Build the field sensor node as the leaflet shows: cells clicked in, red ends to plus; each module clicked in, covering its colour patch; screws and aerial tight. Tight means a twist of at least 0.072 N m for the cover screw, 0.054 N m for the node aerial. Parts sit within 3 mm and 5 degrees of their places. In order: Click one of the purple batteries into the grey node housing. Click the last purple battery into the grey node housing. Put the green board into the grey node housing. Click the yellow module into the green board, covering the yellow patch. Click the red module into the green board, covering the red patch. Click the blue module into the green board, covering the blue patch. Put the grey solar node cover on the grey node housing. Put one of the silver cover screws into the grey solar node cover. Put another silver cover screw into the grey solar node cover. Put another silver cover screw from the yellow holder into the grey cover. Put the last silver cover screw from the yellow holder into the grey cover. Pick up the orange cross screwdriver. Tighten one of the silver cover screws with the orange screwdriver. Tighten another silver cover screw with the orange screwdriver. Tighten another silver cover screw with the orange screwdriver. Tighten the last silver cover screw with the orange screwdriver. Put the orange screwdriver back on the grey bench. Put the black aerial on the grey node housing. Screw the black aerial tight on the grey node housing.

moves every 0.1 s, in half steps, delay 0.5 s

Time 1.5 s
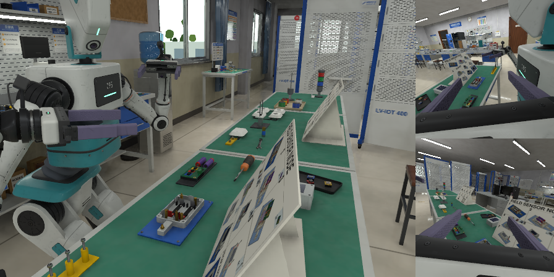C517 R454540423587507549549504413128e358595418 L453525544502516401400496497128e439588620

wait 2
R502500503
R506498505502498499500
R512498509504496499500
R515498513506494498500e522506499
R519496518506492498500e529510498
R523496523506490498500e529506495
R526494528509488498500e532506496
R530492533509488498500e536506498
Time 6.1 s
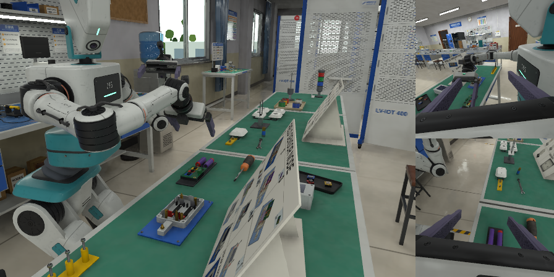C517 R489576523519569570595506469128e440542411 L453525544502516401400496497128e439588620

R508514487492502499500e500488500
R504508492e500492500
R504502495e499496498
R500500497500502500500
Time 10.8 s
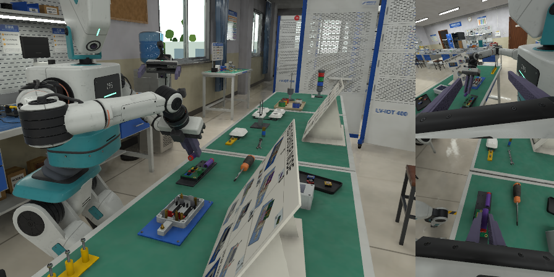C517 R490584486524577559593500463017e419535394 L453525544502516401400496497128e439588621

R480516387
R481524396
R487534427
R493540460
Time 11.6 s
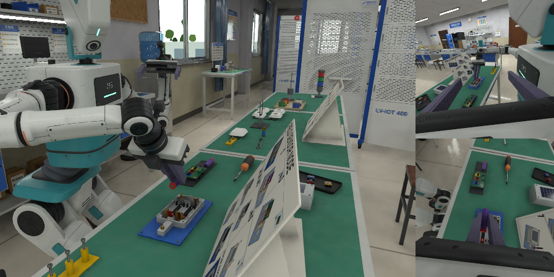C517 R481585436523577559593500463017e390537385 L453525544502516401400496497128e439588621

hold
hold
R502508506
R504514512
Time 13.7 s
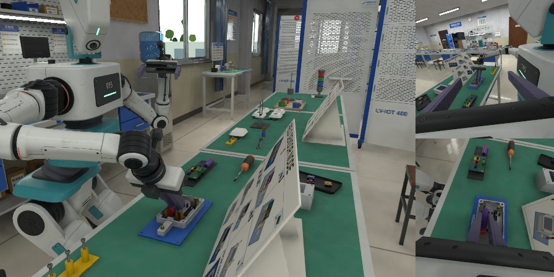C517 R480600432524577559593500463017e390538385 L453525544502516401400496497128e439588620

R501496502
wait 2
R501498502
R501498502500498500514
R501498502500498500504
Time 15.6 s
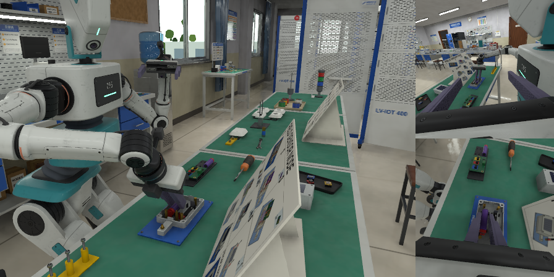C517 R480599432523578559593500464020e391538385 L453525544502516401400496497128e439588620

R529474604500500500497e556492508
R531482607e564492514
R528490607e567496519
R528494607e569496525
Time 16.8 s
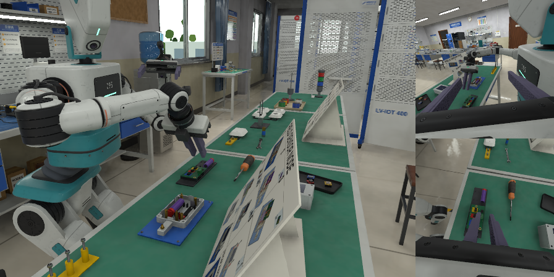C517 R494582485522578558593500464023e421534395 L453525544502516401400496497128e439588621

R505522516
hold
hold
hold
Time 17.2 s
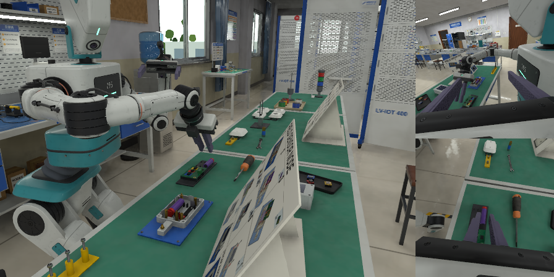C517 R500586507523578558593500464023e437533407 L453525544502516401400496497128e439588620

R505518506
R507534512
R506536511
R503532508
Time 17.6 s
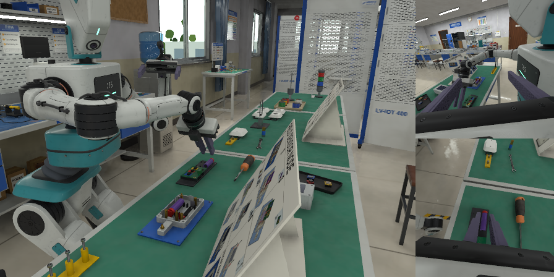C517 R501590510523578558593500463023e441535411 L453525544502516401400496497128e439588620

R501528504
R501524502
R500514500
hold
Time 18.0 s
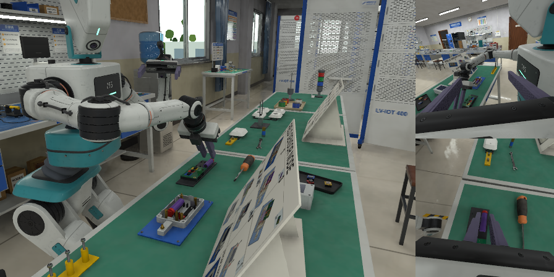C517 R502595512523578559593500463023e442537412 L453525544502516401400496497128e439588620

hold
R500500500500502500477
hold
hold
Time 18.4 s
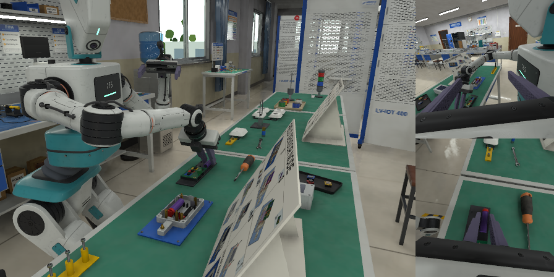C517 R502601513523578559593500463023e442540413 L453525544502516401400496497128e439588620

hold
hold
hold
hold
hold
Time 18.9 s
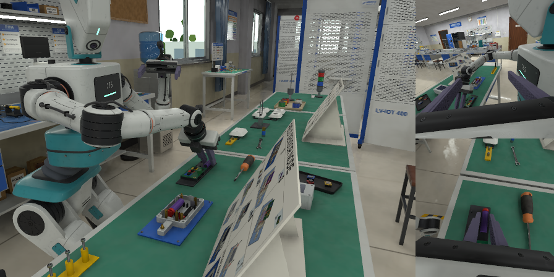C517 R502601513524578558593500462023e442541413 L453525544502516401400496497128e439588620

R500478500
R500458497500502500500
R502454486500520500500
R502458473500542500500
R501464459500554500500e479454479
R500474447501558502500
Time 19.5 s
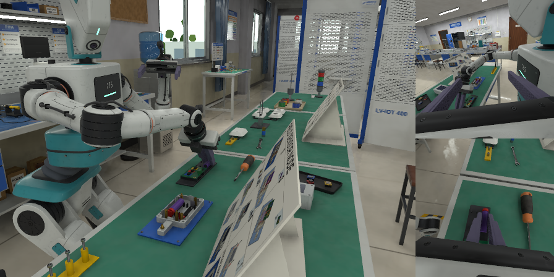C517 R502601513524578558593500462017e442540413 L453525544502516401400496497128e439588620

R500480440501560502500
R500482437498562501500
R499484436500564500500
R496488435500562500500
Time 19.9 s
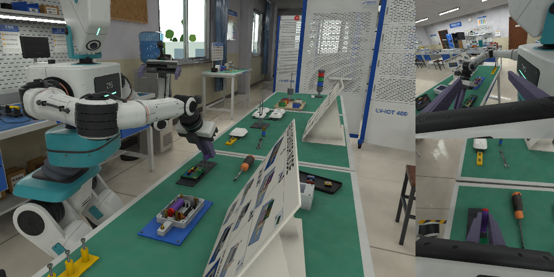C517 R503592510533578554585500448017e440534410 L453525544502516401400496497128e439588620

R496490435501562502500
R495492434500562503500e512486513
R492494433498562501500e516482518
R489494433498562501500e519488521
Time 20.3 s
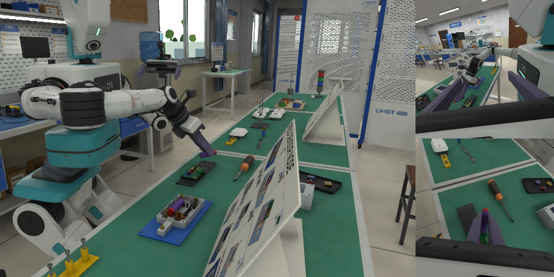C517 R503587497553578533553500415017e436529406 L453525544502516401400496497128e439588620

R488496434498562501500e521492524
R488498434500564500500e521492524
R488498434500564500500
R485498434500562503500
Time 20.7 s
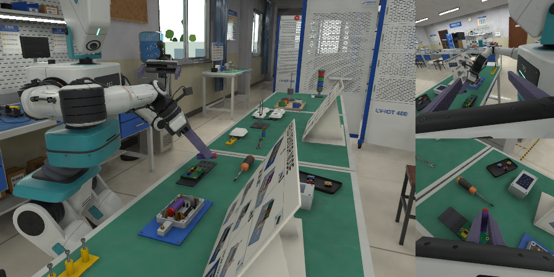C517 R502584482563578506509500400017e436527407 L453525544502516401400496497128e439588620

R483500435500560503500e511474522
R483500438498560501500e507450522
R483500438500562500500e504446525
R481502439500562500500e501448524
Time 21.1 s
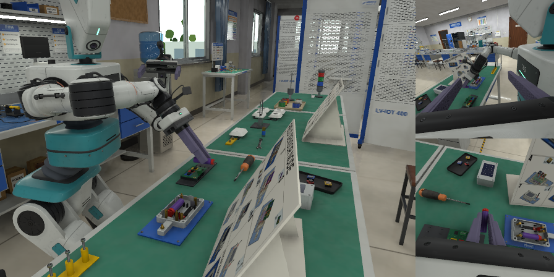C517 R499583467559577476461500408017e440525411 L453525544502516401400496497128e439588620

R481502439500560500500e500456523
R480504440500560500500e502476516
R479508443500562500500e502484513
R480510445500562500500e504496509
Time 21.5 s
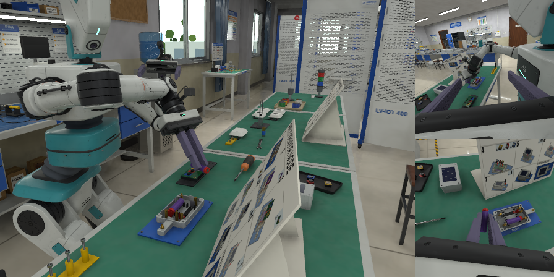C517 R496582453540578452424500435017e442519416 L453525544502516401400496497128e439588620

R481516449500560500500e507514502
R482524453500556500500
R487528470500544500500
R492530486500528500500
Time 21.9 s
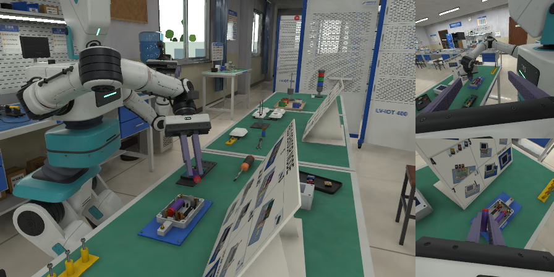C517 R491583439514578439402500478017e442510420 L453525544502516401400496497128e439588621

R496518495497514500500
R499506498
hold
hold
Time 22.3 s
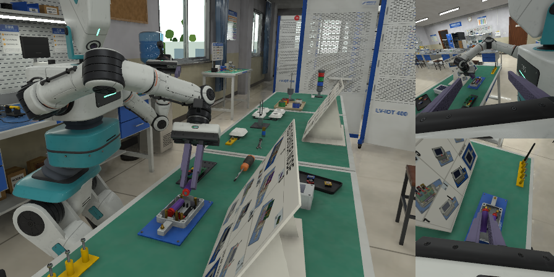C517 R487587427484578439403500525017e444512421 L453525544502516401400496497128e439588621

R500512500
R499522498502498499500
R500524497
R502522499
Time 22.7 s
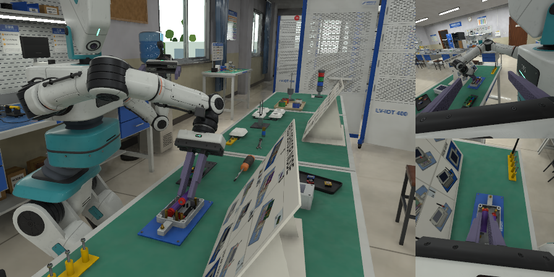C517 R486591425476577441408500538017e445516421 L453525544502516401400496497128e439588621

R500520500
R500518500
R500518500
R500516500
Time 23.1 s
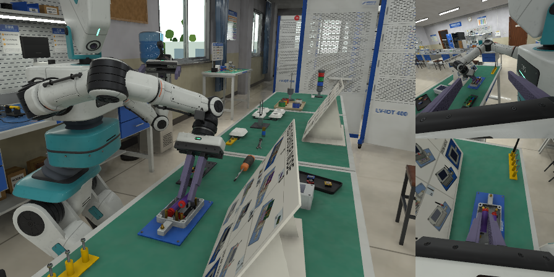C517 R486594425476578441407500537017e445517421 L453525544502516401400496497128e439588621

R500520500
R500520500501500502500
hold
hold
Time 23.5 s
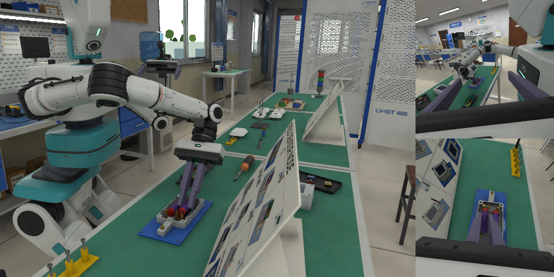C517 R486598425477578442407500537017e446519421 L453525544502516401400496497128e439588621

hold
R498510501
R500506500
R500502500
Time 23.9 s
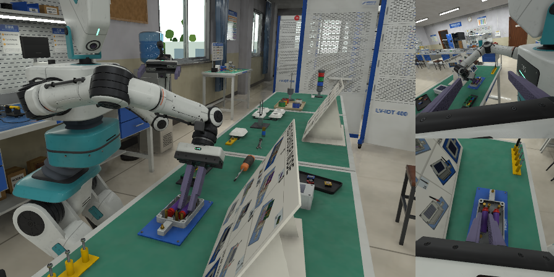C517 R486600425477577441407500537017e447520422 L452525544502516401400496497128e439588621

R500498500
hold
hold
hold
hold
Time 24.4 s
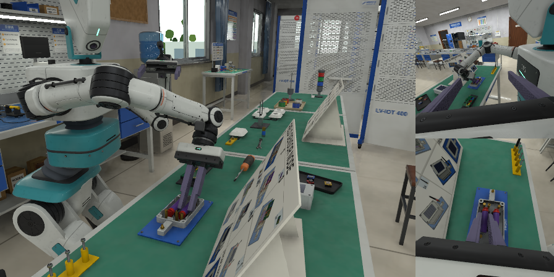C517 R486600425476577441407500537017e447520422 L453525544502516401400496497128e439588621

hold
R500500500500500500514
R500500500500500500504
hold
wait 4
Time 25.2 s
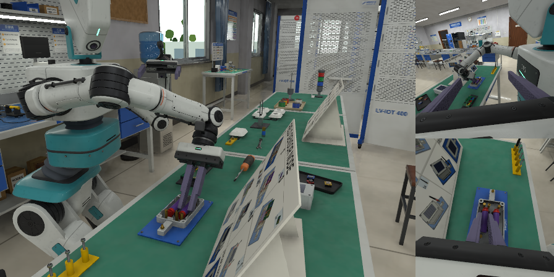C517 R486600425476577441407500537017e447520421 L453525544502516401400496497128e439588621

hold
R500480500
R500460500500496500500
R502450503500484500500
R505456506500470500540
R509464516502456499540
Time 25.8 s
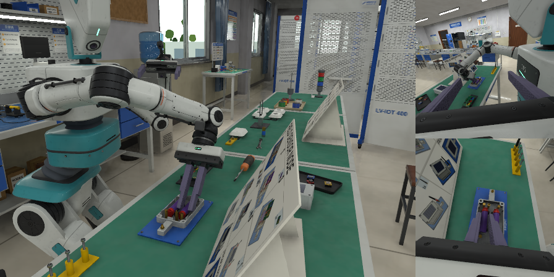C517 R486600425476577441407500537020e447520421 L453525544502516401400496497128e439588621

R511472527502444499540
R509478536500440500540e479468489
R509482538500440500540
R510486540501438502532
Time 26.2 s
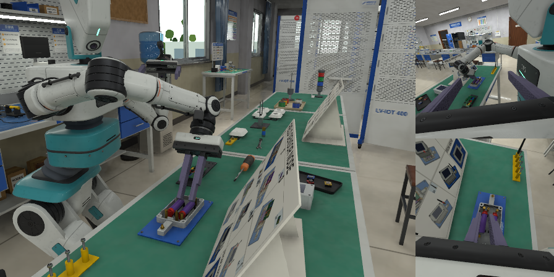C517 R486591425481578440404500529021e445516420 L453525544502516401400496497128e439588621

R510490543501438502500
R510492546501440502500
R508494547501440502500
R508494550503440500500e469494473
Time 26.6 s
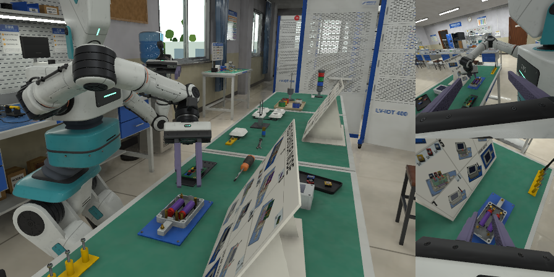C517 R488585432509578438401500486051e440510417 L453525544502516401400496497128e439588621

R506496551503438500500e467494473
R505496549500438500500
R505498549500440500500
R503498550501440502500
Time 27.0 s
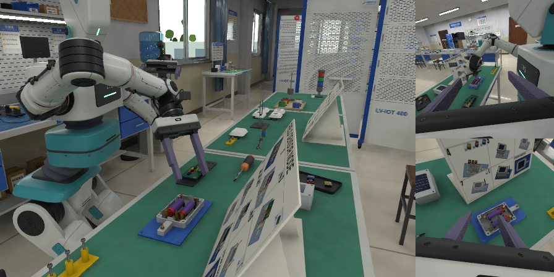C517 R491583442535579449418499442072e435507413 L453525544502516401400496497128e439588620

R502500552501438502500
R500500553501438502500e464516469
R500502553501438502500e466512475
R497504552500438500500
